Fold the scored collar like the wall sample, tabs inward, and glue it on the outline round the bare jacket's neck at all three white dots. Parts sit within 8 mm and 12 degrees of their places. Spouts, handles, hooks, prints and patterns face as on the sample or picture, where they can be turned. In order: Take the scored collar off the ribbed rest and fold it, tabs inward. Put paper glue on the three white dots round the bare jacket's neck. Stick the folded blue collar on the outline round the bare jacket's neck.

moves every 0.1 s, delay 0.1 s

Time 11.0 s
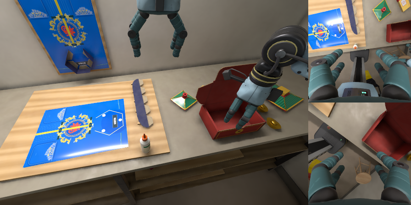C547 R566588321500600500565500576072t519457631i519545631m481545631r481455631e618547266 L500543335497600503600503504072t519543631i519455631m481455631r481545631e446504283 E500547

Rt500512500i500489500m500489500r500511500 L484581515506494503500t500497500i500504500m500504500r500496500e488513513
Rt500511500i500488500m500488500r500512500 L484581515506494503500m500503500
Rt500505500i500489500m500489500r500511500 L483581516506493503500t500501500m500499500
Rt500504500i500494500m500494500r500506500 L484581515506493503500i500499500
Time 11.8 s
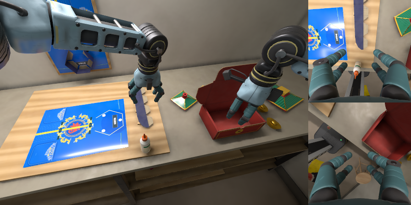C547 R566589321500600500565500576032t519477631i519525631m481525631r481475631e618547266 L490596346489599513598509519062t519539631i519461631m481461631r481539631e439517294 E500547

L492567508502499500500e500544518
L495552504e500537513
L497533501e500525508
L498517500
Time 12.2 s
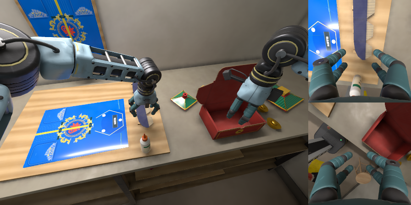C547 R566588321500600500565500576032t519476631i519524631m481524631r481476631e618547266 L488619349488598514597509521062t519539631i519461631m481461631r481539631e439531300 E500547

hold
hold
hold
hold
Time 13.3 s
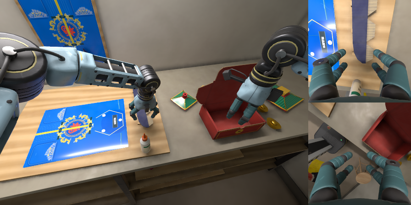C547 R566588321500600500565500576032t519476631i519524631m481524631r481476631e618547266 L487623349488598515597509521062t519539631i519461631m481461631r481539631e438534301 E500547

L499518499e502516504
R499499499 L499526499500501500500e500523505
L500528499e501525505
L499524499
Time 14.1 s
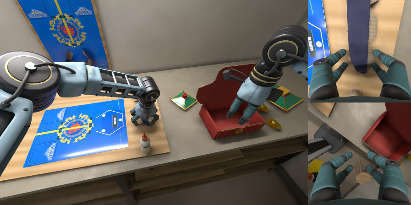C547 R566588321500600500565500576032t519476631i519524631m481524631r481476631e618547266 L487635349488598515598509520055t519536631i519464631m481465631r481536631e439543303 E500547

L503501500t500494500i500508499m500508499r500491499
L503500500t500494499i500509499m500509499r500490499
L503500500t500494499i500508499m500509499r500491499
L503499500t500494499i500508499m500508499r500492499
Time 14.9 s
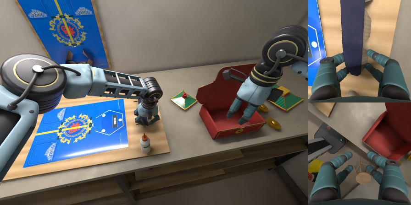C547 R566588321500600500565500576032t519476631i519524631m481524631r481476631e618547266 L490636350488598515598509520025t519522630i519481629m481481629r481519629e441544303 E500547

L503499500t500502501i500497502m500497502r500503502
L503499500t500497500i500504500m500504500r500496500
L502499500499500500500t500496500i500502501m500502501r500498501
L502498500498500500500t500495499i500506499m500506499r500494499
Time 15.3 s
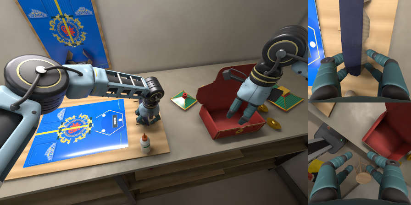C547 R566588321500600500565500576032t519476631i519524631m481524631r481476631e618547266 L491636350488598515598509520025t519522631i519480630m481481630r481520630e442545303 E500547

L502497500497499499500t500489497i500516495m500515495r500484495
L501492500495499497500t500498499i500503499m500503499r500497499
L499487499493499494500t500493498i500509497m500509497r500490497
L496481499491500491500t500502501i500497502m500497502r500502502
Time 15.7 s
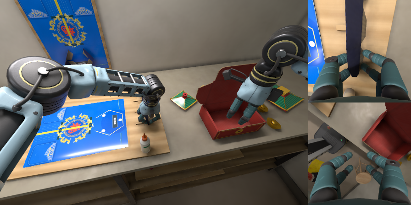C547 R566588321500600500565500576032t519476631i519524631m481524631r481476631e618547266 L492634350489599511598508520009t519515629i519489628m481489628r481511628e443545303 E500547

L495478500490500490500t500496499i500507498m500506498r500493498
L495482500492500492500t500503502i500497502m500497502r500503502
Lt500496499i500506498m500506498r500494498
Lt500492497i500511495m500512495r500488495
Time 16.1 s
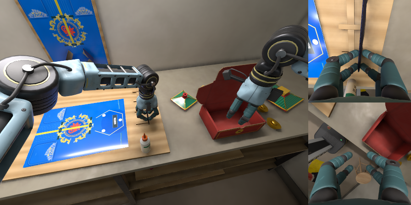C547 R566588321500600500565500576032t519476631i519524631m481524631r481476631e618547266 L491628350499600501598500520006t519513630i519492629m481491629r481508629e437545303 E500547

Lt500489496i500514493m500515493r500485493
Lt500486493i500520488m500523487r500477486
Lt500483491i500524484m500527482r500472481
Lt500484491
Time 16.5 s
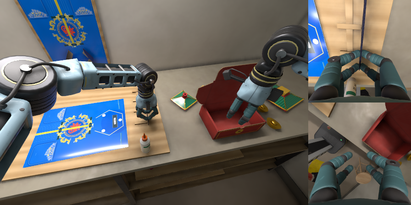C547 R566588321500600500565500576032t519476631i519524631m481524631r481476631e618547266 L491628350500600500598500520000t519508628i519496627m481494628r481506628e437545303 E500547

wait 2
L499498499
L499494499
L499488499
L499483499
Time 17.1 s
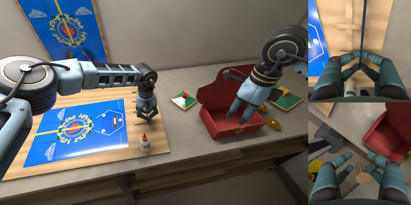C547 R566588321500600500565500576032t519476631i519524631m481524631r481476631e618547266 L491627350500600500598500520000t519508628i519497627m481494628r481506628e437545303 E500547

L499481498
L499486498
L499492499
hold
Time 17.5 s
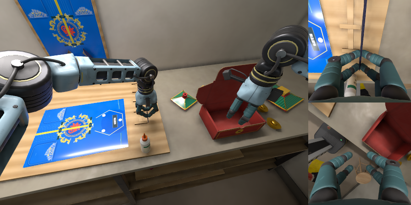C547 R566588321500600500565500576032t519476631i519524631m481524631r481476631e618547266 L491622350500600500598500520000t519508628i519497627m481494628r481506628e436542302 E500547

hold
hold
hold
L499491498
L499481498
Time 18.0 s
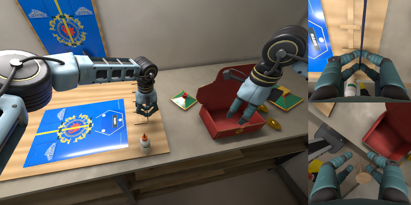C547 R566588321500600500565500576032t519476631i519524631m481524631r481476631e618547266 L491622350500600500598500520000t519508628i519497627m481494628r481506628e436542302 E500547

L499465499
L498452499500502500500
L496447496500514500500
L491448493499529500500
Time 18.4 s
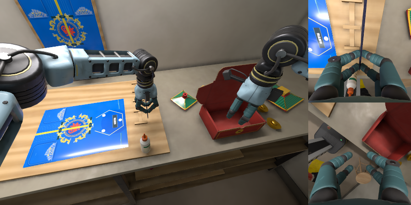C547 R566588321500600500565500576032t519476631i519524631m481524631r481476631e618547266 L491613350500600501598500520000t519508628i519497627m481494628r481506628e435538302 E500547

L483458488499540500500
L477469484499543500500e473485491
L474482482500536500500
L476491483500526500500
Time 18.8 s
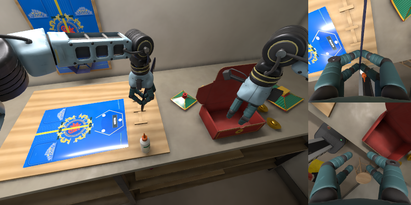C547 R566588321500600500565500576032t519476631i519524631m481524631r481476631e618547266 L487599348500600500599500484000t519508628i519497627m481494628r481506628e428531299 E500547

L483497488500515500500
hold
hold
hold
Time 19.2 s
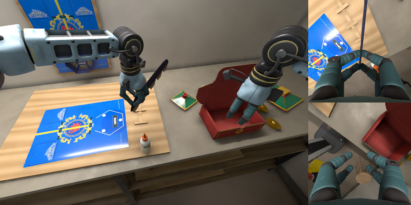C547 R566588321500600500565500576032t519476631i519524631m481524631r481476631e618547266 L481596344500600501592500462000t519508628i519497627m481494628r481506628e421529297 E500547

L499500498499500500500
Lt500485492i500523485m500527481r500472480
hold
L499499499 B500503501
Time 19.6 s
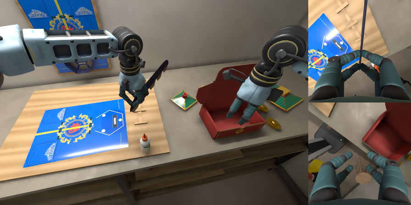C547 R566588321500600500565500576032t519476631i519524631m481524631r481476631e618547266 L481597344500600500592500461000t519508628i519497627m481494628r481506628e421530297 E500547

B500510503
B501522507
B501534512
B501545515
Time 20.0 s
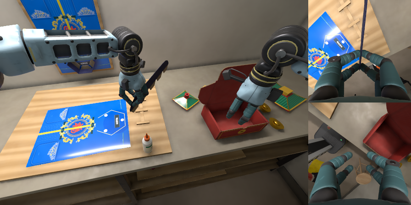C547 R565589321499600500565500576032t519476631i519524631m481524631r481476631e616547267 L480596344499600500592500461000t519508628i519497627m481494628r481506628e419530297 E500547

B501554518
B501561520
B501565522
B501568523
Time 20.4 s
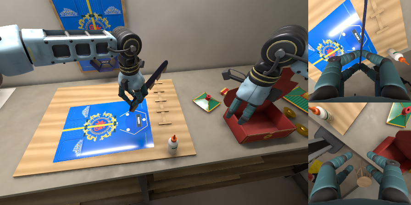C547 R566588321500600500565500576032t519476631i519524631m481524631r481476631e617547266 L480596344500600500592500461000t519508628i519497627m481494628r481506628e420530297 E500547

B501569524
B501568523
B501564521
B501558519
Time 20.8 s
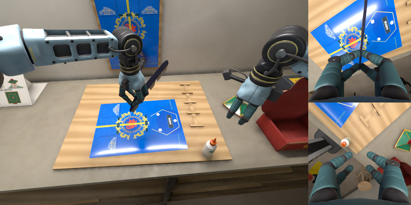C547 R566588321500600500565500576032t519476631i519524631m481524631r481476631e615547267 L481596343500600500592500461000t519508628i519497627m481494628r481506628e418530296 E500547

B501549517
B501540514
B501529510
B501518506
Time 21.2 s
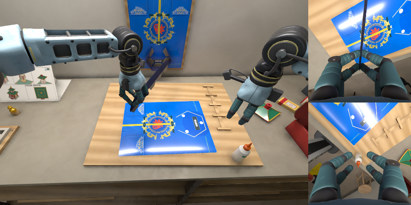C547 R567588321500600500565500576032t519476631i519524631m481524631r481476631e619547266 L481596344501600500592499461000t519508628i519497627m481494628r481506628e422530297 E500547

hold
hold
hold
hold
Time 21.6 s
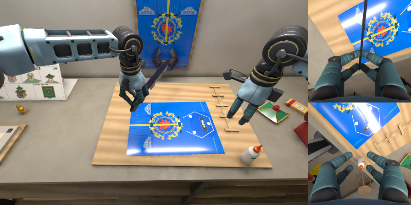C547 R567588321500600500565500576032t519476631i519524631m481524631r481476631e619547266 L481596344500600500592500461000t519508628i519497627m481494628r481506628e422530297 E500547

hold
hold
hold
hold
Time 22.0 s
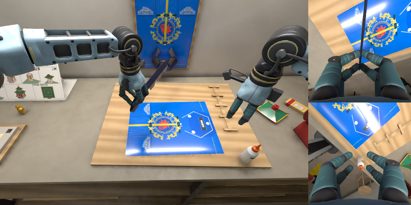C547 R566588321500600500565500576032t519476631i519524631m481524631r481476631e618547266 L481596344500600500592500461000t519508628i519497627m481494628r481506628e421530297 E500547

R508502502500496500500 L498500498
R513505507500490500500 L495503496500502500500
R502510514500476500500 L491515494500512500500
R483513519500463500500 L488529491500524500500
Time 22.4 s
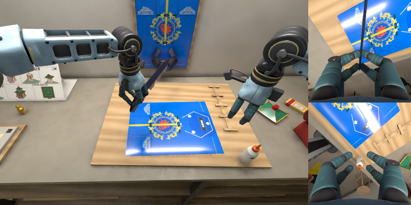C547 R569589322500600500560500580032t519476631i519524631m481524631r481476631e618548266 L480597343500600500592500460000t519508628i519497627m481494628r481506628e420530297 E500547

R458513519500454500500 L482539488500539500500
R441512515500453500500 L476542485500551499500
R432515510501463500500 L469539480500559499500
R431520507501476500500e463503541 L465534476500561500500t500486493i500522485r500472479e467515488
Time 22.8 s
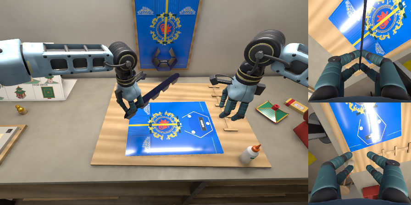C547 R559593328500600499523501597032t519476631i519524631m481524631r481476631e612549275 L476607340500600500573500432000t519508628i519497627m481494628r481506628e415535296 E500547

R441533505e466508534 L467534477501555500500e470515488
R455543503 L473536480500546500500e478514491
R472545501 L483534487500530500500
R486539500 L491528493
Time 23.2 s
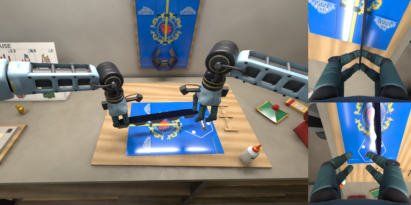C547 R539604331501600499502501600032t519476631i519524631m481524631r481476631e601552288 L465620333500600500514500401000t519508628i519497627m481494628r481506628e405541293 E500547

R496525499 L497517496500506500500
R500512499 L499508498
hold
L500500499500500500500
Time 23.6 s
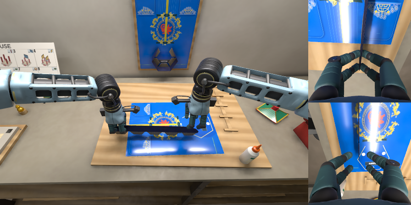C547 R536612331500600500502500600032t519476631i519524631m481524631r481476631e600555288 L463626332500600500505500400000t519508628i519497627m481494628r481506628e404543292 E500547

hold
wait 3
R501499499 L501499499
hold
hold
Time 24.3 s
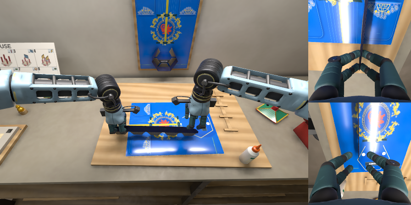C547 R536613331500600500502500600032t519476631i519524631m481524631r481476631e600555288 L463626332500600500505500400000t519508628i519497627m481494628r481506628e404543293 E500547

hold
hold
R500507498
R500513497t500501500i500498500m500498500r500502500
R500517497t500504499i500493498m500493498r500507498
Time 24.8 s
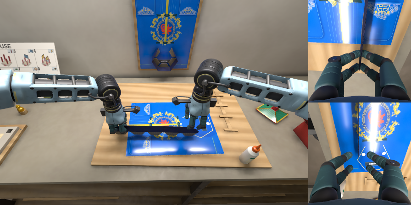C547 R537614331500600500502500600032t519476631i519524631m481524631r481476631e600555288 L464626332500600500505500400000t519508628i519497627m481494628r481506628e404543293 E500547

R500517497t500504500i500496500m500496500r500504500
R499516498t500506499i500492498m500492498r500508498
R499515498t500503501i500497501m500497501r500503501
R500515498t500505499i500492498m500492498r500508498
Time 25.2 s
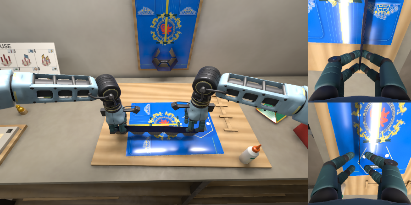C547 R536620330500600500502500600018t519482631i519517630m481517630r481483630e600557288 L464626332500600500505500400000t519508628i519497627m481494628r481506628e404543293 E500547

R500515498t500503500i500498501m500498501r500502501
R500514499t500505498i500494498m500494498r500506498
R500513499t500503500i500498501m500498501r500502501
R500509499t500503501i500497501m500497501r500503501
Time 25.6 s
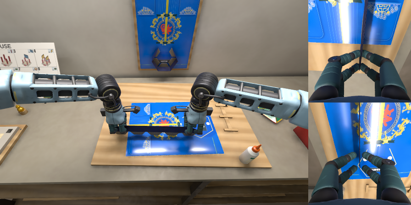C547 R537625330500600500502500600009t519487630i519512630m481512630r481488630e600559288 L464626332500600500505500400000t519508628i519497627m481494628r481506628e404543293 E500547

hold
Rt500503501i500497501m500497501r500503501
Rt500505500i500496500m500496500r500504500
Rt500505500i500495500m500495500r500505500
